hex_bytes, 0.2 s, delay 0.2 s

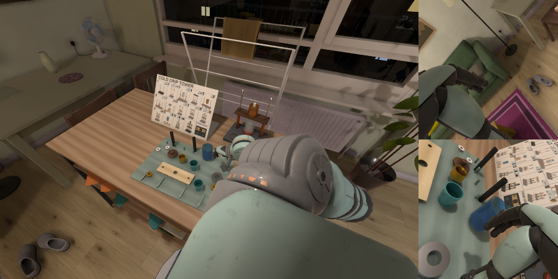R 53 594 440, 0 100 1, -54 -1 84, 64, tips 12 1 105, 20 78 106, 5 78 105. L -562 172 -151, 0 100 0, 89 0 -45, 81, tips 13 10 103, 18 -89 104, 3 -90 105. Base. Head -63 46. Camera 699, 0 72 70, 100 0 0

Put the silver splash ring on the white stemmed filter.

8407E88AC800800800350800800800800800800800800800800800800800800800000800800800800800800800800800800800800800800
